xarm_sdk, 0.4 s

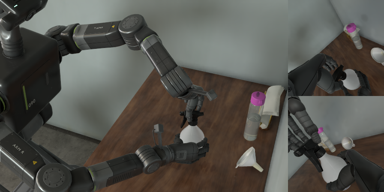R 625 146 66, -10 92 -39, 99 11 0, 79, tips 15 0 125, 21 94 126, 4 94 125, -12 92 122, -27 92 108. L 626 146 192, 1 0 -100, -10 -99 0, 45, tips 15 -16 124, 21 -76 126, 4 -76 126, -12 -77 122, -28 -79 109. Camera 864 -711 990, -34 69 -63, 91 41 -4
right.set_servo_cartesian([624.8, 145.5, 66.0, -179.6, -67.1, 95.8])
right.set_gripper_position(704)
right.move_thumb(15.0, -0.2, 124.6)
right.move_index(20.8, 94.2, 125.6)
right.move_middle(3.9, 94.4, 125.4)
right.move_ring(-12.4, 92.2, 121.9)
right.move_little(-27.3, 91.6, 108.0)
left.set_servo_cartesian([625.7, 145.6, 192.2, -179.9, -0.5, -5.9])
left.set_gripper_position(398)
left.move_thumb(14.9, -16.3, 124.0)
left.move_index(20.6, -76.2, 125.6)
left.move_middle(3.5, -76.3, 125.6)
left.move_ring(-12.3, -77.2, 121.8)
left.move_little(-28.0, -79.0, 109.4)

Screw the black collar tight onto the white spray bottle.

right.set_servo_cartesian([624.8, 145.5, 66.1, -179.6, -67.1, 95.7])
right.set_gripper_position(572)
right.move_thumb(15.1, 32.0, 122.7)
right.move_index(20.3, 77.0, 126.5)
right.move_middle(4.6, 84.7, 125.3)
right.move_ring(-11.7, 88.0, 122.0)
right.move_little(-27.2, 92.3, 108.5)
left.set_servo_cartesian([624.4, 146.1, 159.7, -180.1, -0.3, -0.5])
left.set_gripper_position(400)
left.move_thumb(15.0, -16.0, 124.0)
left.move_index(20.6, -76.1, 125.6)
left.move_middle(3.5, -76.3, 125.5)
left.move_ring(-12.3, -77.3, 121.8)
left.move_little(-28.0, -79.2, 109.4)
